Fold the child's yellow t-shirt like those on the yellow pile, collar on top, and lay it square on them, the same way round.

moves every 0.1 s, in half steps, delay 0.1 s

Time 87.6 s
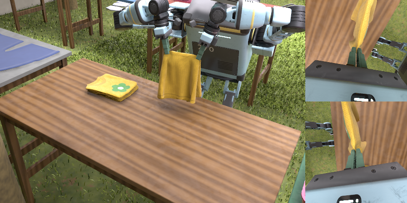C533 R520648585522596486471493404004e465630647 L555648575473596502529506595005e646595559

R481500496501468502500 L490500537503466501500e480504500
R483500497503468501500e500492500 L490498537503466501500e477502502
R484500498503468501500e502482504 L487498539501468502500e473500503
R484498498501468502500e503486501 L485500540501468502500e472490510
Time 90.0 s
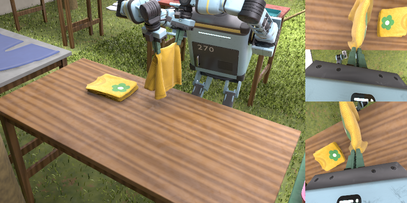C533 R509648586518597517573499431003e470614645 L534648613482596480427501569005e606592578

R499500503500492500500e503490501
L498500501500498500500
hold
L500500500
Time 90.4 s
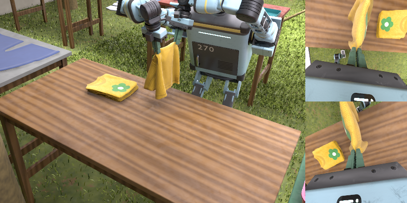C533 R509648587517597518575499434003e470613646 L534648614482596479425500566005e605592579

R500500500
hold
hold
hold
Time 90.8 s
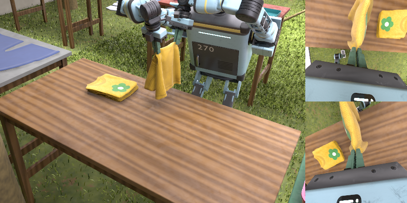C533 R509648587517597518575499434003e470613646 L534648614482596479425500566005e605592579

hold
hold
hold
hold
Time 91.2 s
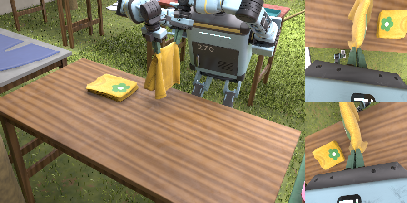C533 R509648587517597518575499434003e470613646 L534648614482596479425500566005e605592579

hold
hold
hold
hold
hold
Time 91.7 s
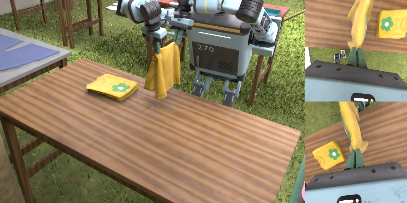C533 R509648587517597518575499434003e470613646 L534648614482596479425500566005e605592579

hold
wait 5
B500498500
B499496501
B499493502
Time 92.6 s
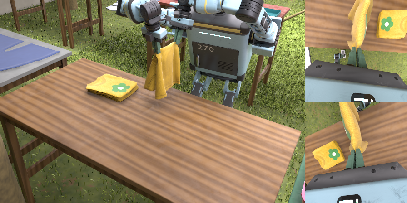C533 R509648587517597518575499434003e469613646 L533648614482596479425500566005e605592579

B499491503
B500488503
B499486503
B499484504
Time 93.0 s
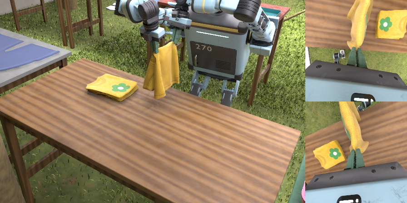C533 R506648588517597518576499435003e465613647 L530648616482596479425500566005e601592582

B499482505
B499479505
B498477505
B498475506
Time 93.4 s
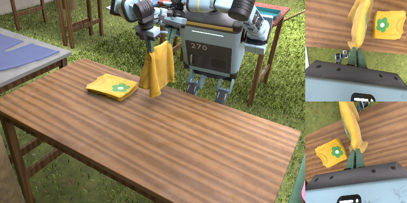C533 R500648591517597518577499436003e458613649 L524648619482596479424500565005e595592586

B498474507
B498472507
B498470507
B498468508
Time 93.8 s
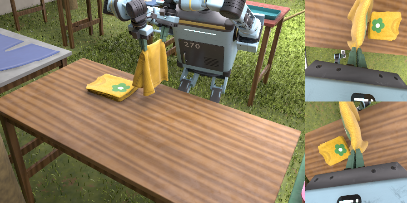C533 R491648595516597519578499437003e448613653 L515648624483596479422500563005e586592592

B498467508
B498466508
B498465509
B498463509
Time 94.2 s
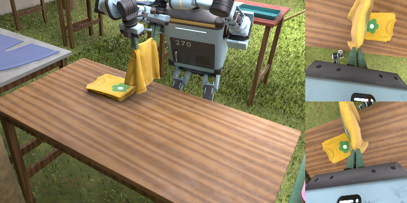C533 R481648599516597519579499439003e436613656 L503648629483596478421500561005e575592599

B498462509
B498461510
B497461510
B497461510
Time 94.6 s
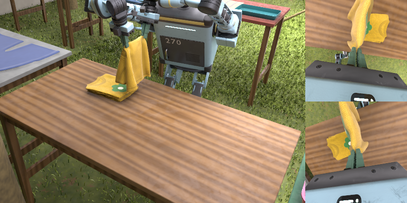C533 R468648604515597520581499442003e421613659 L490648634484596478419500559005e563592606

B497460510
B498460510
B498460510
B498460510
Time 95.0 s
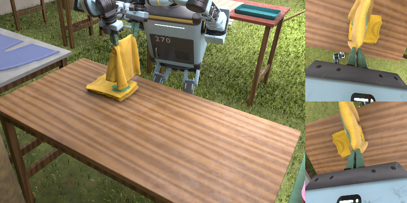C533 R455648608515597520583499444003e407613662 L476648639485596477417500556005e549592614

B497459510
B497460509
B497461509
B498462510
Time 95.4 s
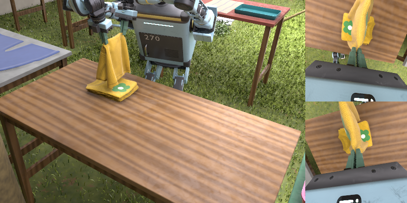C533 R441648613514597520584499446003e392613665 L461648644485596477416500554005e536592621

B498462510
B498463509
B498465508
B498466508
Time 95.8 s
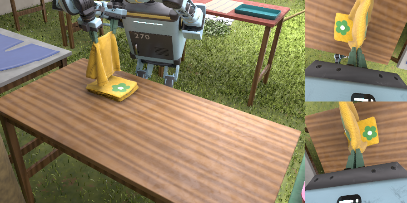C533 R429648616514597521586499449003e378613667 L448648648486596476414500551005e523592627

B498467508
B498468508
B498470508
B498471507
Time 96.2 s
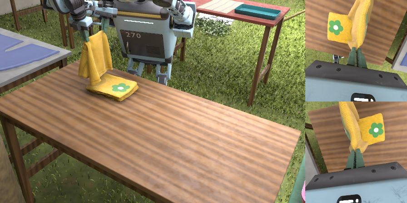C533 R418648619513597521587499451003e366613668 L436648651487596476413500549005e512592632

B498473507
B498475506
B498478506
B499480505
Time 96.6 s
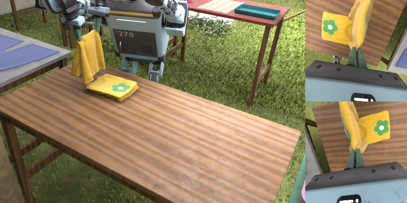C533 R409648621513597521588499453003e357613670 L427648654487596476412500548005e504592636

B499481505
B499483504
B499486503
B499489503
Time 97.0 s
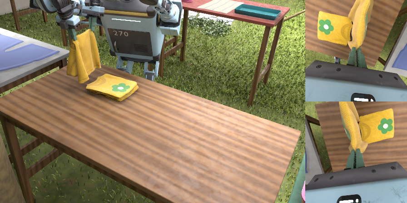C533 R403648622513597522589499454003e350613670 L420648655488596476411500546005e498592638

B499491502
B500493502
B500495501
hold
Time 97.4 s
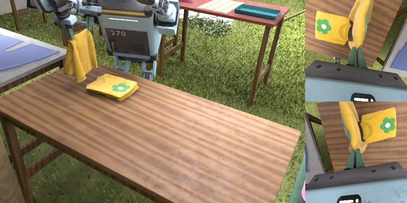C533 R400648623512597522589499455003e347613670 L417648656488596475411500546005e495592639

hold
hold
hold
hold
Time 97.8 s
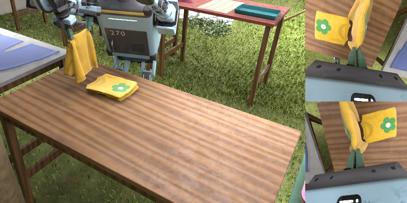C533 R400648623512597522589499455003e347613670 L417648656488596476411500546005e495592639

hold
hold
hold
hold
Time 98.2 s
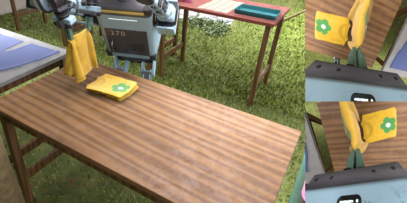C533 R400648623512597522589499455003e347613670 L417648656488596476411500546005e495592639

hold
hold
hold
hold
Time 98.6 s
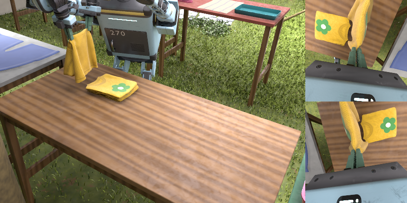C533 R400648623512597522589499455003e347613670 L417648656488596476411500546005e495592639

hold
R496506502 L498506501
R495512504 L495512504
R495516504 L493516505502500499500
R495516504502500499500 L495516504
R497518503 L499516503
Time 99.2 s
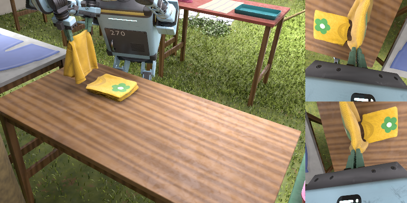C533 R399651624512597522589499455003e346615671 L416651657488596476411500546005e493593639

R497518503 L499516503
R497518503501500502500 L499518503
R499518503 L499518503502500499500
R501518502 L501518502
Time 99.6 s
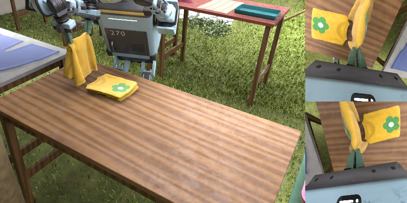C533 R399655624512597523589500454003e345616671 L416655657488596477411500546005e492595638

R503520501 L503518501
R507520501 L507520501
R511520500 L511520500
R514516498 L514518496
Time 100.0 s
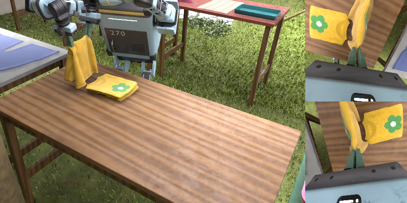C533 R400659625512597523589500454003e345618671 L417659657488597477411500546005e493596637

R515514495 L515514495
R519510494 L519508494
R521506493 L521504493
R523502492e518490486 L523504492
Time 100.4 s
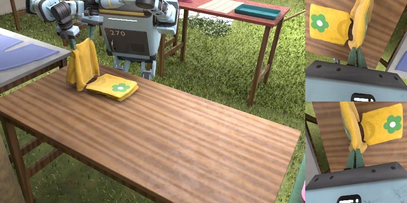C533 R403662623512597523589500454003e347619668 L420661656488597477411500546005e496597635

R526502490 L525504491
R526500490 L526502490
R526502489 L526502489
R523504488 L526504489
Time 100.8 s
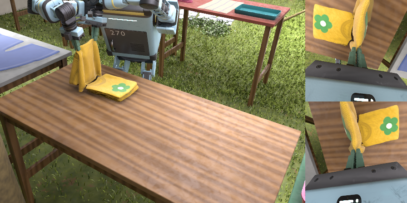C533 R409662621512597523589500454003e351618665 L426662654488597477411500546005e501597633

R524506489 L524504489
R522506490 L523504488
R522506490 L522506490
R522506490 L520508491
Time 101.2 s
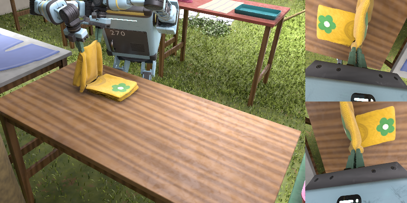C533 R414663619512597523589500454003e355618661 L431663652488597477411500546005e507597630

R522506490 L520508491
R517508490 L519506489
R517508490 L518506492
R516506493 L516508493
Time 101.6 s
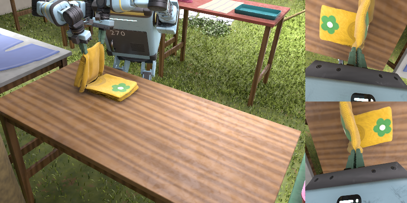C533 R418665617512597523589500454003e358619659 L435665650488597477411500546005e511598629

R515506494 L514508492
L508504494
hold
hold
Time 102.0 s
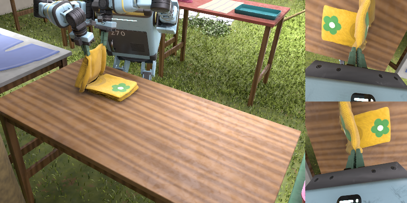C533 R421666616512597523589500454003e360620657 L438666648488597477411500546005e513599628

hold
hold
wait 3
R502500499
R505504498 L504504498
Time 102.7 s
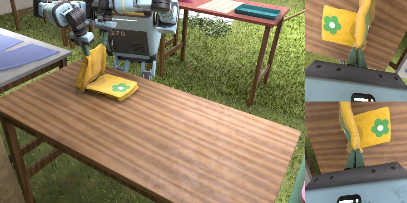C533 R420666616512597523589500454003e360620657 L438666648488597477411500546005e513599628

R509508496 L507508497498500501500
R511510495 L511510495
R513512494 L513510494
R513512494 L515512494
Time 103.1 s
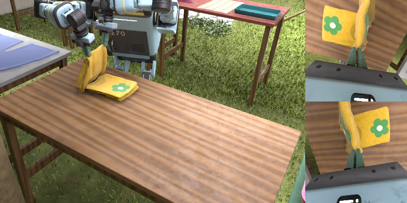C533 R422667615512597523589500454003e361621656 L439667648488596477411500546005e515599627

R514514492 L515516494
R516516491498502501500 L516516491498498501500e514500498
R518518492 L517516490
R518518492e516500491 L518518492498500501500
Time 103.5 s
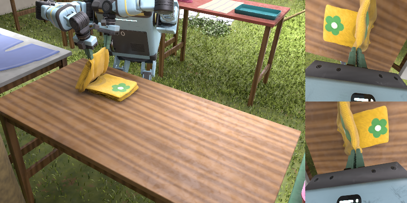C533 R426671613512597522589500454003e364622654 L443671646488596476411500546005e518600626

R519518489 L520520491
R519518489498500501500 L519520489498500501500
R520522491 L521522488
R522522490498500501500 L521522488
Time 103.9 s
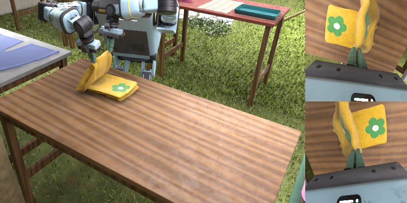C533 R430675611511597521589500454003e368623652 L447675644487596475411500546005e522602625

R524524489 L521522488498500501500
R523524488498500501500 L523524488
R523526488 L524526489498498501500
R525526487498500501500 L526526489498498501500
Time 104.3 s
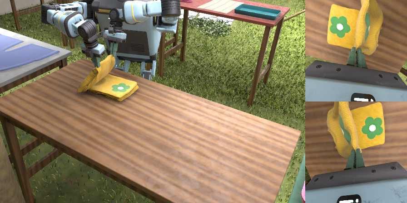C533 R435680608510597520589500454003e373626649 L452680641487596474411500546005e526605623

R525526487496500502500 L525526487496500502500
R525526487 L525528487
R526528489 L523528488498500501500
R524528489497498499500 L525528487498500501500e521512497
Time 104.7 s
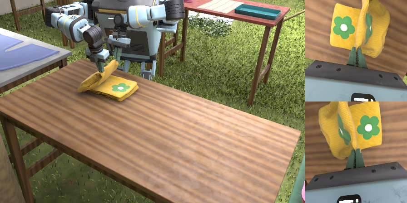C533 R440686606510598519588500453003e378629646 L457686639486595472411500546005e531609622

R523528488496500500500 L525528487496500502500
R523528488496500502500 L525526487
R526526489 L525526487498498501500
R525526487498500501500 L525526487497498499500
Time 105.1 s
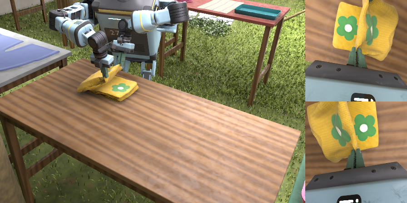C533 R445692603509598517589500454003e384632644 L462692636485594471411500546005e536612621

R523526488 L524526489497500499500
R524524489498500501500 L524524489498500501500
R523520488 L523522488
R523520488498500501500 L523520488498500501500e521508502
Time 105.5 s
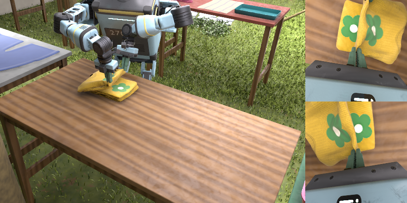C533 R450697600508598516589500454003e390635643 L467697633485594469411500546005e541616620

R522520490 L521520488
R520518491 L519518489
R519516489497498499500 L520516491
R517516490 L520514491498498501500
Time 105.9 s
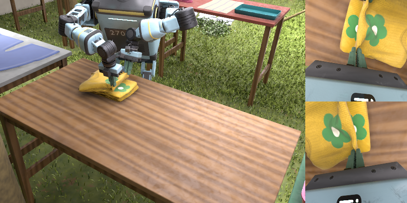C533 R455702598508599515589500454003e395638642 L472702631484594469411500546005e546618620

R518514492498500501500 L518514492
R516512493 L516514491
R516512493 L516512491
R514512492 L515510494
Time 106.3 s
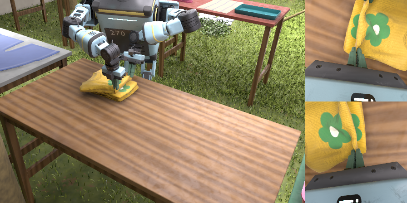C533 R459705596508599514589500454003e400640642 L476705629484593468411500545005e550621621

R512510492 L513510494
R511508495 L510508493
R509506496 L508506494
R507504497 L507504497
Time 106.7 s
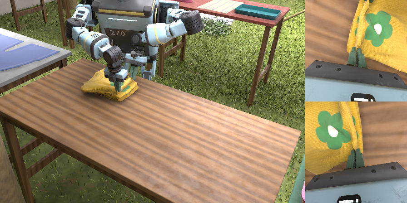C533 R461707595508599514589500454003e404641642 L478707628484593468411500545005e553622621

hold
hold
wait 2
R502502499 L502500499
R504502498 L504502498
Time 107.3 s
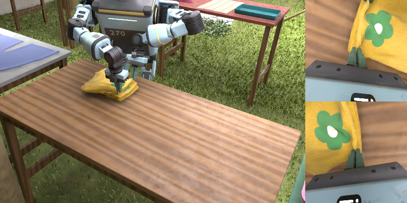C533 R462707595508599514589500454003e404642642 L479707628484593468411500545005e554622622

R505504498 L505504498e501494502
R507504495 L507504497497502499500e501496502
R507504495 L507502495
R507502497 L507502495500500500500
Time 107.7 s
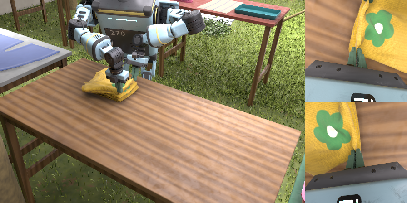C533 R463708594507599514589500454003e407642642 L480708627484593467411501546005e554622622

R505502498 L507502495
R505504498 L505504498
L504502498
hold
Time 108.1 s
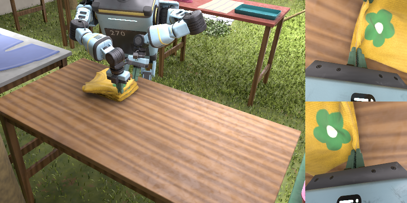C533 R464708593507599514589500454003e408643642 L481708626484593468411501546005e556622622

hold
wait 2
R504500498500500500511 L504500498500500500510
R505500498500500500516 L505500498500500500516
R507500497 L507500497
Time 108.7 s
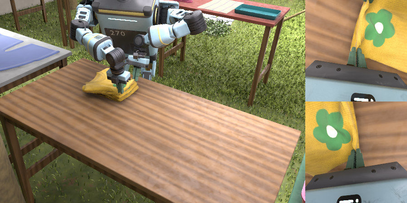C533 R464708593507599514589500454016e409643642 L481708626484593468411500546014e557622623

R505498496500500500508 L505498496500500500508
R505498498 L505498496
R505498498498500501509 L505498498500500500508
R505498498 L505498498
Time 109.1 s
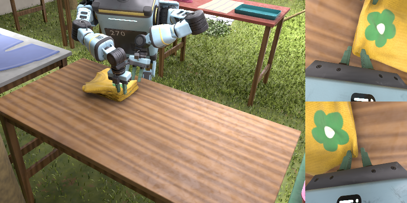C533 R466707593507599514589500454034e411643642 L483708625483593468411500546035e559622624

R505496498500500500503 L505496498500500500503
R503490497 L504490498
R501482497500500500504 L503480501500500500504
R499474498 L502474499
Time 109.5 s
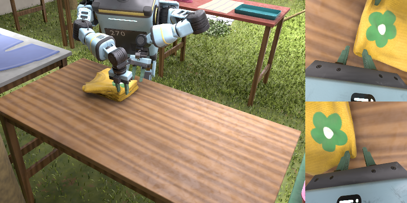C533 R467706592507599514589500454043e412642642 L484706625483593468411500546044e560621625

R499472498500500500505 L500470500500500500505e500476509
R498470496 L500470500e504472509
R498468496500500500504 L497470499500500500504
R497470499 L497470499
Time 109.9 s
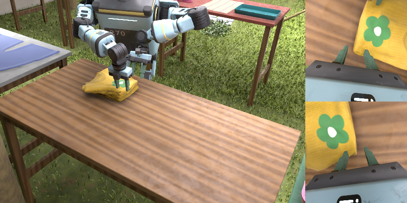C533 R466699591507599514589500454052e412638642 L484700625483593468411500546053e561616626

R497470499500500500504 L497470499500500500504
R496474500 L497472499
R496478500 L496476500
R497486499 L496486500
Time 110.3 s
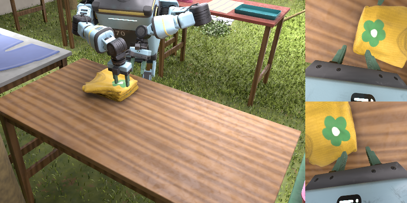C533 R466693591507599513589500454056e411635642 L483693625483593467411500546057e562612628

hold
hold
hold
R492492508500496500503 L502500499
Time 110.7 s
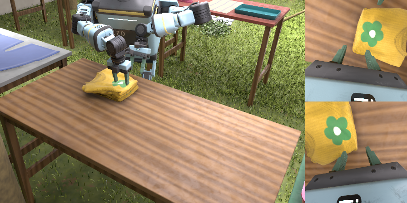C533 R466692591507599514589500454056e411635642 L483692625484593468411500546057e562612628

R487480515498494501507 L504498498
R480472520498492501500e460472503 L505494498502502499500
R479470522498490501506 L505492498
R476468526498488501500 L507492497504502498500
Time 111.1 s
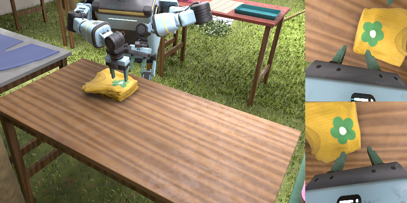C533 R462687595506599513591500459069e404630642 L484691624484593468412500547057e564612629

R474466529498486501506 L507492495503504497503
R470466531496486502500 L508490494503504497500e509488509
R467466534496484502507 L509488496
R464466538496482500500 L511486495504504498500
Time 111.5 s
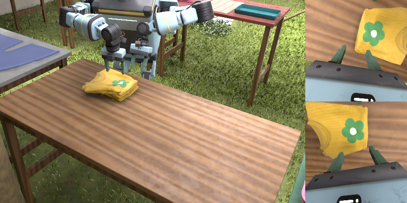C533 R456680602504599510595500470082e393624644 L485689623485594471413501549060e566610631

R462468539498480501508 L513486494504504498500
R461472541496478502500 L512486492504504498500
R462476543496476502508 L515486494505504498500e520504511
R459480545496474502500 L515484494505506496503e519506509
